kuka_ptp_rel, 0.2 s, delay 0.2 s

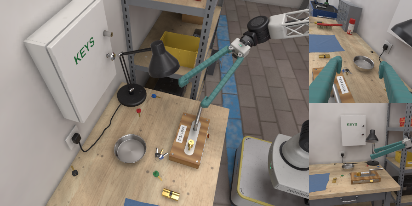R joints 11 -3 121 77 60 61, 745 218 238, 51 76 -40, 86 -49 16, 114. Torso joints 170. Camera 682 908 979, 21 -60 -77, -94 -33 -1

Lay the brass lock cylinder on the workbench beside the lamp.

PTP_REL {A1 -5.43, A2 1.99, A3 -3.81, A4 -6.76, A5 -0.91, A6 6.87}
GRIP(95.6)
